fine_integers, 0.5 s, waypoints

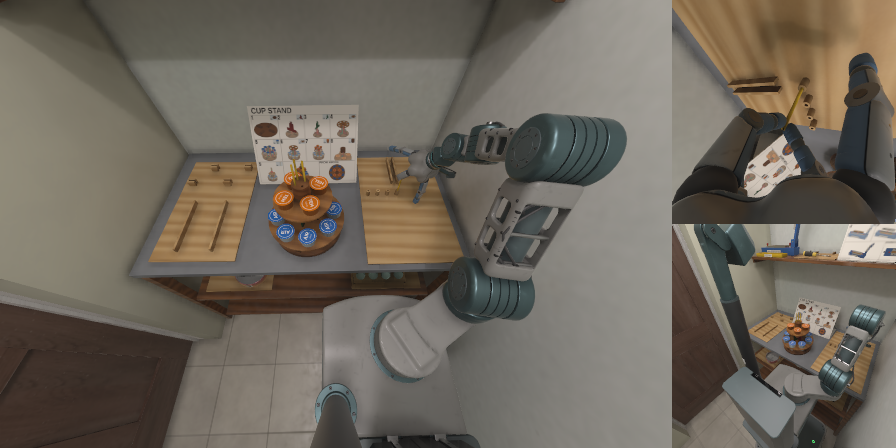R 619 -107 121, 47 27 -84, -50 87 0, 1, tips 0 -9 158, 108 0 151, 0 11 158, -108 0 151. Base. Camera 10 161 729, 54 -1 -84, -2 -100 0
61903,-10686,12137,-6688,24866,1982,129,0,-920,15751,10754,0,15071,0,1110,15759,-10754,0,15071,0,0,0

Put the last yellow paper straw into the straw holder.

60392,-7496,16978,-6701,24868,1984,0,0,-436,15454,10255,0,15324,0,174,15304,-10162,0,15321,-1,2,-1
